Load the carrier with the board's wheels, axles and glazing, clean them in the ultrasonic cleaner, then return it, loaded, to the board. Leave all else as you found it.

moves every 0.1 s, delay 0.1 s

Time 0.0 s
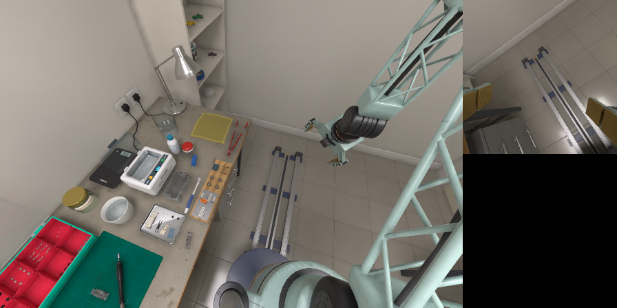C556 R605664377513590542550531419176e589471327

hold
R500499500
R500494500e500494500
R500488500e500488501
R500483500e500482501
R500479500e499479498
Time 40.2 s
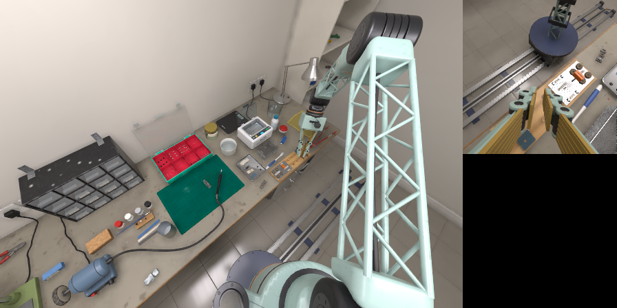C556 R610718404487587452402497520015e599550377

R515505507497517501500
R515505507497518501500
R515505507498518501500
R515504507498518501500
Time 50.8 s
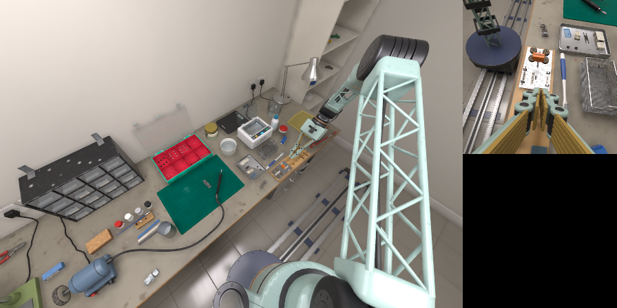C556 R596728405455582464437500577002e610560375

R472505487
R483508492
R492509496
R497506498
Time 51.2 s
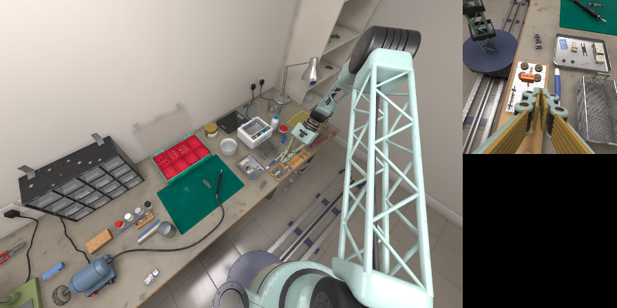C556 R584730399455582463436500577002e603557377

hold
hold
hold
hold
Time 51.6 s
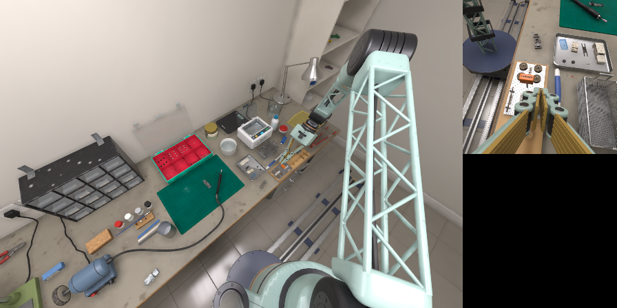C556 R583732398455581463437500577002e603559378

R500502501
R500504501
R500506500
R500506500
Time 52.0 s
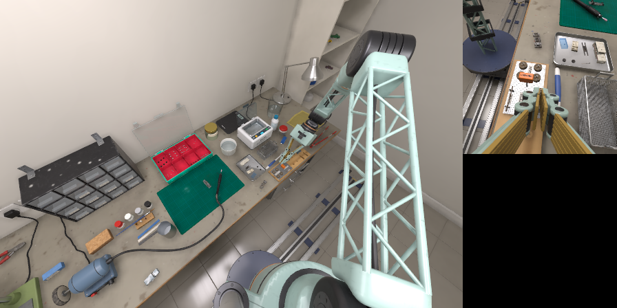C556 R583733399455581463437500577002e603560378

R500505500
R500504500
R500503499
hold
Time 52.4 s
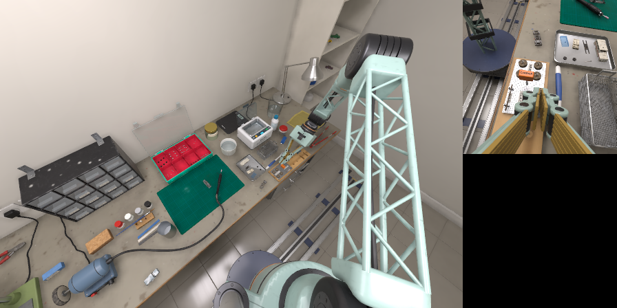C556 R583735399455581463437500577002e604562378

hold
hold
R500500500500500500510
R500500500500500500509
hold
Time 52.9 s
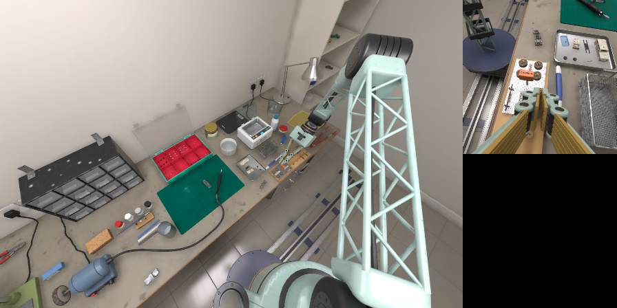C556 R583735398455581463437500577005e604562378

hold
R500497500
R500493500
R503488502
